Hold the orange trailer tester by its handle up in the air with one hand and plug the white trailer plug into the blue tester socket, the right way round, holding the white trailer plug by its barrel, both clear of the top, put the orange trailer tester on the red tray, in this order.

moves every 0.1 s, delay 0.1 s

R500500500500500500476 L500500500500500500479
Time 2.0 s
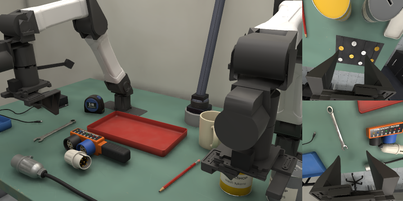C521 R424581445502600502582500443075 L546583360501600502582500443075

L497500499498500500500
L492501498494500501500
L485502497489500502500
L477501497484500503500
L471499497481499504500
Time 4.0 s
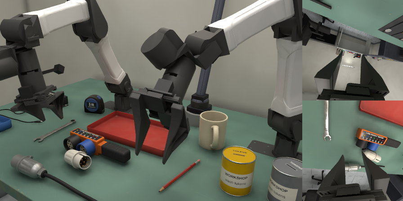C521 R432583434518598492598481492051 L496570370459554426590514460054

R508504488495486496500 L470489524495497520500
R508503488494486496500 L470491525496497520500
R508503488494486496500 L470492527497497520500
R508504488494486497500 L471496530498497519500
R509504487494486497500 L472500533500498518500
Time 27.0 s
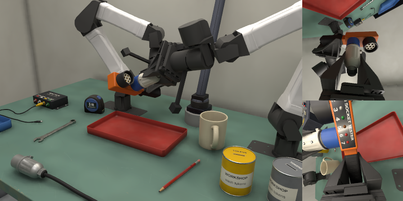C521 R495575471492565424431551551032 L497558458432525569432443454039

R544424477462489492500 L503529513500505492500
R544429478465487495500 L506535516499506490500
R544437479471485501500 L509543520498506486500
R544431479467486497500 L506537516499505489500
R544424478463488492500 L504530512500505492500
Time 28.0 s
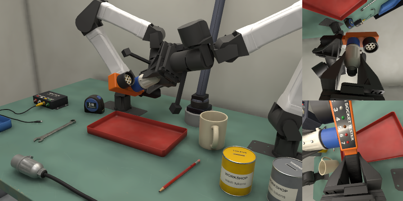C521 R495575471492566425430549551032 L497558458433526569431443454039

R543437479471484501500 L508545519498505485500
R543432478468486497500 L506537515499505488500
R543424477463489492500 L503530511500505492500
R543430478466487496500 L506536514499505489500
R543438479471485502500 L508545519498505486500
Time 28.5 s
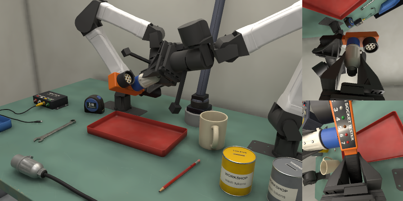C521 R496574471493564424431552550032 L497557458433524570432443455039

R543432479468487498500 L506538515499504488500
R543424478463489493500 L503530511499504492500
R543430478466487496500 L506536515499505489500
R543438479472484501500 L508546519498505485500
R543432479468486497500 L506538515499504488500
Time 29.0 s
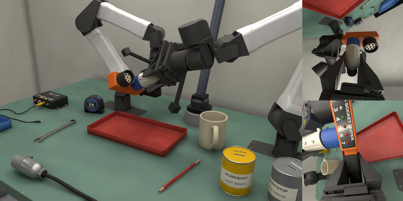C521 R495574471492564424431552550032 L497558458433525570432442455039

R543424478463489493500 L503530511500504491500
R543430478466487496500 L506536514499505489500
R543438479472485501500 L508545518498505485500
R543432479468487498500 L506538515499505488500
R543424478463489493500 L504530512500504492500
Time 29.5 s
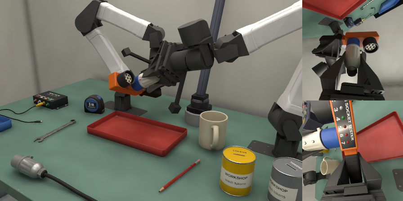C521 R496575471492565425430550550032 L497558458433526569432443455039

R543430479467487496500 L506536515499505489500
R543437480472485501500 L508546519498505485500
R543432479468487497500 L507537515499505488500
R543424478463489492500 L504529511500504491500
R542430478467487496500 L507536514499505489500
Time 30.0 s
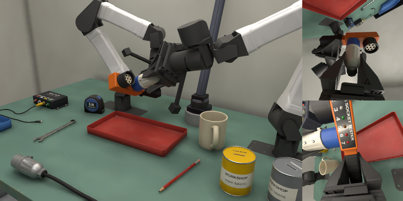C521 R496575471492565425430550551032 L497558458433525569432443455039

R541438479472485502500 L509546518498505485500
R542432479468487498500 L507537515499504488500
R542424478463489492500 L504529510500504492500
R542427479464489494500 L505533512500505490500
R542432479468487496500 L506540514499505488500
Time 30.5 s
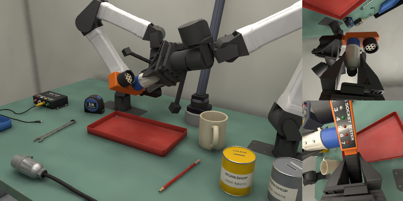C521 R496574470493564424430551550032 L497557458432524570432442455039

R542433479469487497500 L506538515499504488500
hold
hold
R542438480471486500500 L509547514497503485500
R542441480473485501500 L510553512496502482500
R542433480469488496500 L506545508497501485500
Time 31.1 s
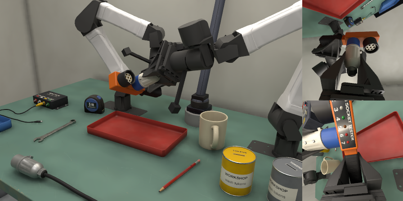C521 R496575471493565424430551550032 L497558458433525570432443455039

R540427479464490492500 L503535503499501490500
R536438481470490494500 L503531504499501491500
R530453483478490497500 L502529505498501491500
R524464486483492498500 L500524504498500493500
R516472488487495499500 L499516502498500496500
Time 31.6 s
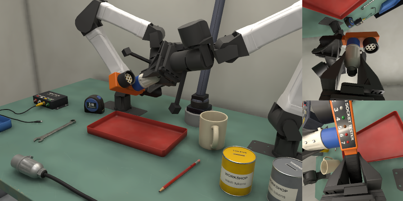C521 R496575471494566425430551550032 L497557458432524569432442454039

R507480492491498500500 L498507501499500499500
R499488496495501501500 L497499499499500502500
R490496500499503503500 L496490498499499504500
R484502504503505504500 L495484497499499507500
R482502504503505505500 L496482497
R483501503 L496484498
R489495500499503504500 L497489499500500505500
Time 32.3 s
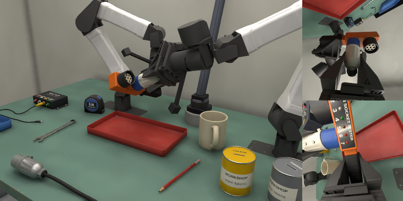C521 R496576471494567426432551552032 L497556457432524569433442454039

R495490497496501504500 L498494501500500503500
R497490496496500503500 L498496501499500502500
hold
R497491497
hold
L498496499500500502519
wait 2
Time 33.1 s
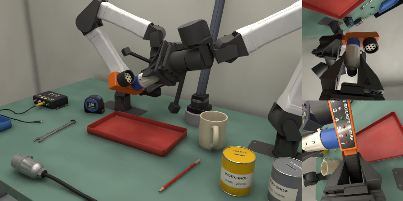C521 R496576471493566426431551552032 L497556457432524569433441454041

hold
L499497499
L504496493499500501500
L510493485
L516487475499500500500
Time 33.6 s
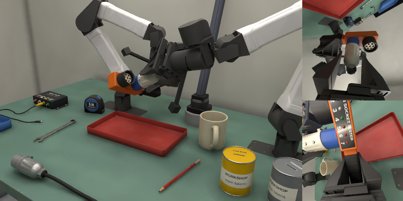C521 R496576471493567426431550552032 L498556456432524569434441455058

L517482469
R498491495497503501500 L508475466499500499500
R496493494499507500500 L496470467499501499500
R494493493500511499500 L487468468
R493493492501514499500 L483470468
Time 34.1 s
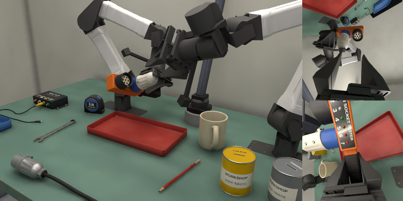C521 R495577471489570430435548559032 L500545440432526569433441456058

R493493491501516499500 L484475470500500499500
R493494490501517498500 L486479474
R492494490501516498500 L490485479
R492494490502517498500 L493489484
R492495491502517499500 L496494491
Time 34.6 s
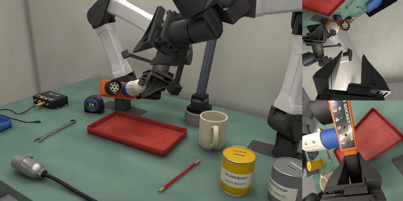C521 R492579470476579444457544579032 L494534427432526569432441456058

R492496492502517499500
R492497493502517499500
R493497493503517499500
R495499493504517499500
R495499494504516499500
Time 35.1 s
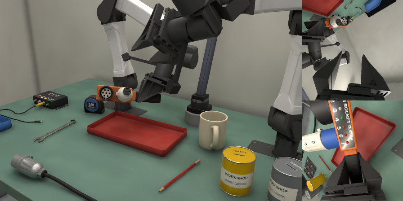C521 R491582468469587462487535593032 L493533426432526569432441456058

R496500495505516499500
R497500496505517499500
R500501496506517499500
R501501497506517500500
R502502498507517500500
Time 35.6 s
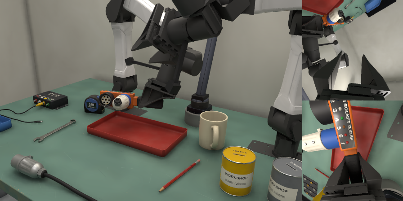C521 R494587467470594484518523596032 L493533426432526569432441456058

R502502499508517499500
R503502499508516499500
R503502500508516500500
R503501500508515501500
R501499501507513501500
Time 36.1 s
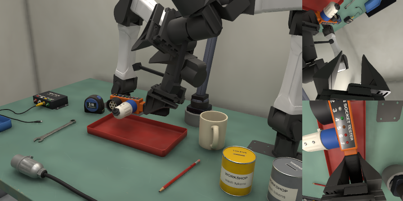C521 R499591466477597505546507588032 L493533426432526569432441456058

R499498501506510502500
R497497503505507503500
R495495504504504504500
hold
hold
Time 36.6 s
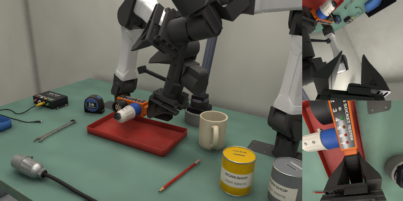C521 R503593465481597514558500582032 L493533426432526569432441456058

hold
R492501505502500504500
R493509506502501503500
R493516506
R493519506
R491516505
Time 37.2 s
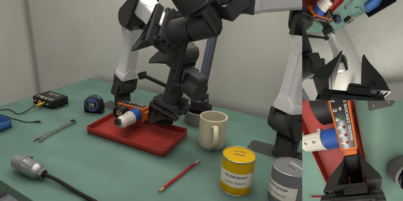C521 R503599466482598514558499581032 L493533426432526569432441456058

R491510505
R492503506
hold
hold
hold
R491495505502500504513
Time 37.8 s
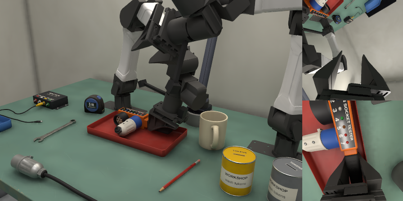C521 R503605466482598514558499581032 L493533426432526569432441456058

hold
hold
hold
R497491501
R501480497500500501500
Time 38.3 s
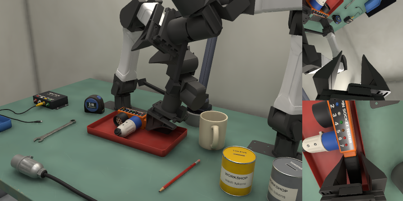C521 R502604467481597515558499581045 L493533426432526569432441456058

R504467493499500500500
R508458493498500499500
R506458495498500498500
R504465498
R502477500499500499500
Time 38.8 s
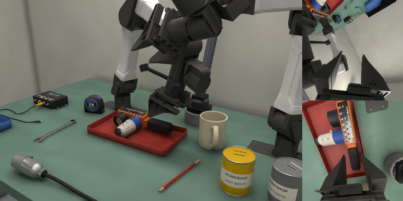C521 R505589464482597514558499581045 L493533426432526569432441456058

R501488500
hold
hold
hold
hold
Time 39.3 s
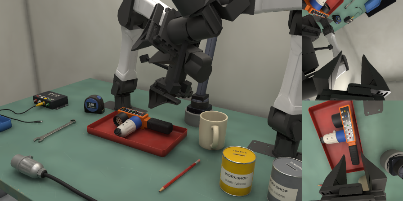C521 R505584464482597514558499581045 L493533426432526569432441456058

hold
hold
hold
hold
hold
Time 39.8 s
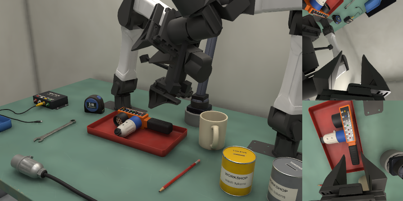C521 R505584464482597514558499581045 L493533426432526569432441456058

done
